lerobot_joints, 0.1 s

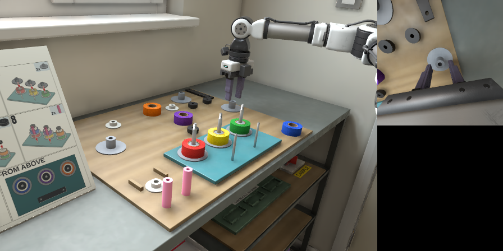R joints 69 97 -91 92 97 -89 31, 748 -212 56, 0 0 -100, -14 -99 0, 40. Torso joints 563. Base. Camera 185 676 404, 59 -70 -41, -74 -67 7
{"j1.pos": 68.8, "j2.pos": 96.5, "j3.pos": -91.1, "j4.pos": 91.8, "j5.pos": 96.6, "j6.pos": -88.6, "j7.pos": 31.0, "grip.pos": 36, "t1.pos": 563.1, "forward.pos": 0.0, "left.pos": 0.0, "turn_left.pos": 0.0}

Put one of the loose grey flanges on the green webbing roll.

{"j1.pos": 68.9, "j2.pos": 96.4, "j3.pos": -91.2, "j4.pos": 92.1, "j5.pos": 96.4, "j6.pos": -88.4, "j7.pos": 31.1, "grip.pos": 36, "t1.pos": 563.0, "forward.pos": -0.1, "left.pos": -0.1, "turn_left.pos": 0.0}
